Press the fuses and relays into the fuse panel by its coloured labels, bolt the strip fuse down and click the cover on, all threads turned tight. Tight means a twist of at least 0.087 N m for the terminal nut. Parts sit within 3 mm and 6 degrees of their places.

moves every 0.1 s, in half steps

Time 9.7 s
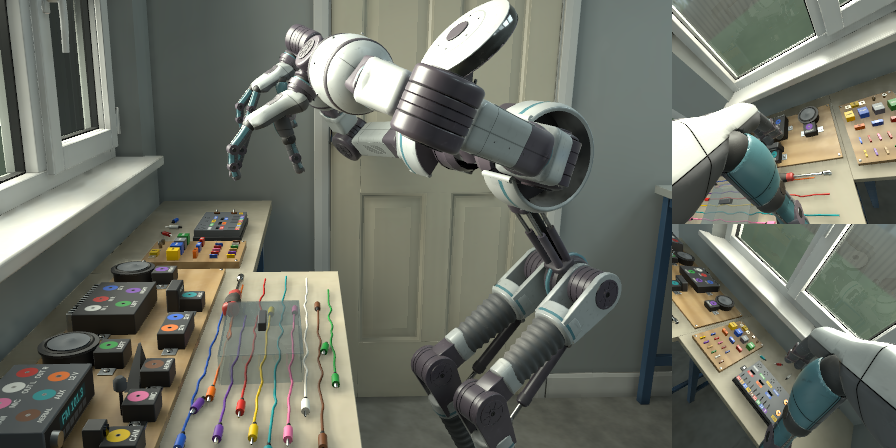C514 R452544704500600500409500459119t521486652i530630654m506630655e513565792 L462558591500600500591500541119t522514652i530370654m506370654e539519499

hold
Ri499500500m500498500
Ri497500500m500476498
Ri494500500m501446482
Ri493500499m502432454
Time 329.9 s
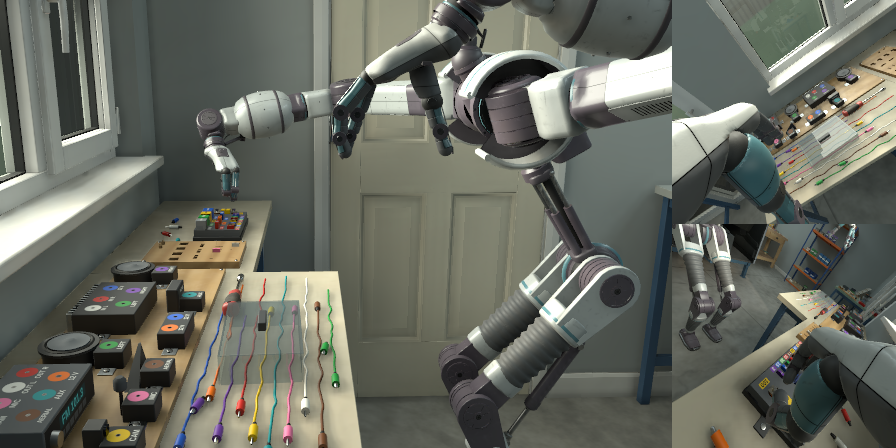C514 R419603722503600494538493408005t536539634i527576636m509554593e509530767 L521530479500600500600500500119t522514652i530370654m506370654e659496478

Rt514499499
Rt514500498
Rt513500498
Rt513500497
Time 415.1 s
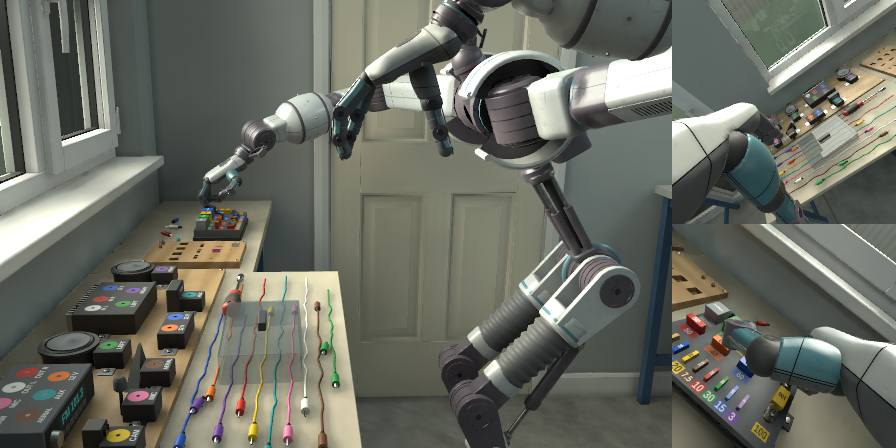C514 R412610721498600498402497481000t616560578i526582637m509554593e534526785 L521531479501600500600499500119t522514652i530370654m506370654e659496478

R506506496502566500500e500550498
R506506496502570500500
R506506494502578500500
R504506492502588500500
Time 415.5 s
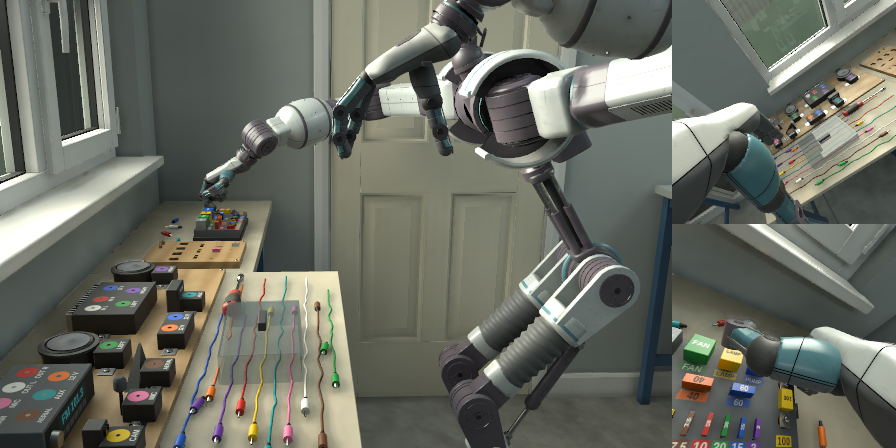C514 R412610720497600499406498535000t616560578i526582637m509554593e530533782 L521530480501600500600499500119t522514652i530370654m506370654e659496478

R503506488502598500500e425518451
R501506486504606498500e404516432
R499506484504612496500e393520415
R495506482504614496500e398526407
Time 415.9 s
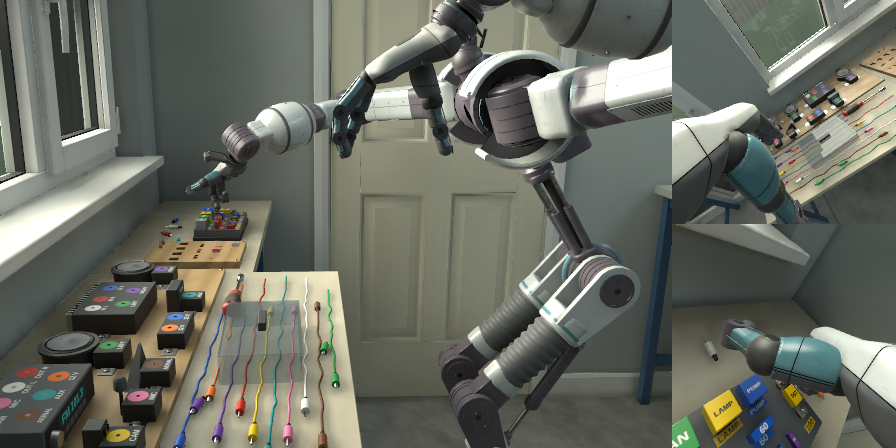C514 R412611718499600500459500591000t616560578i526580637m509554593e513537770 L521530480501600500600499500119t522514652i530370654m506370654e659496478

R495506488506596498500e417526417
R494504502506552498500
R497502514504498498500
R497500516502442500500
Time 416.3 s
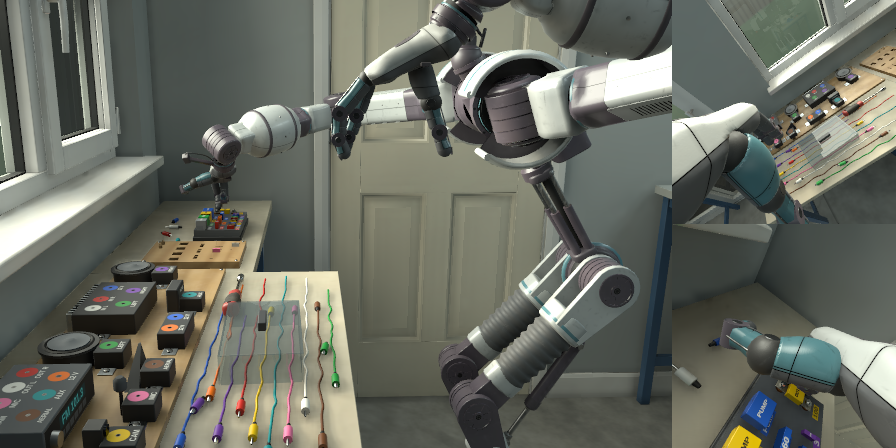C514 R411611719500600502481498598000t616560578i527576636m509554593e504540761 L521531479501600500600499500119t522514652i530370654m506370654e659496478

R495498512500404502500
R494496508498390502500
R494496504498388504500
R496498502498392504500e586482563
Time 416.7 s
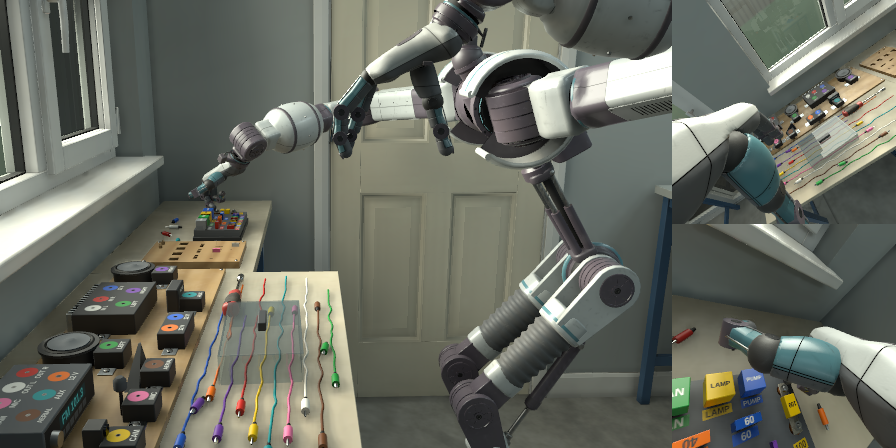C514 R410611720499600502416498554000t616560578i527576636m509554593e520537775 L521530480500600500600500500119t522514652i530370654m506370654e659496478

R496498502496398504500
R496496500496412504500e556482536
R498498500496424502500e533466522
R496498500496430502500e513452511
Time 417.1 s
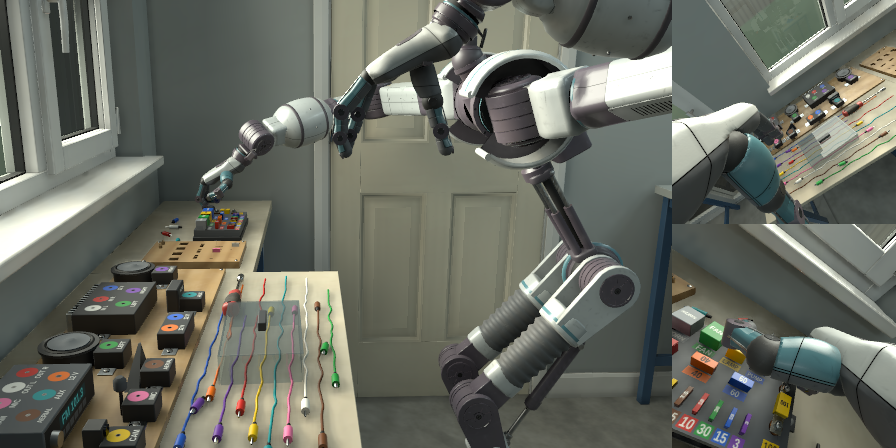C514 R410611720498600500400498493000t616561579i527576636m509554593e531532783 L521530480500600500600500500119t522514652i530370654m506370654e659496478

R496498500496436502500e504462504
R496496500496444502500
R498500502496448500500e496494498
R496498502498450500500
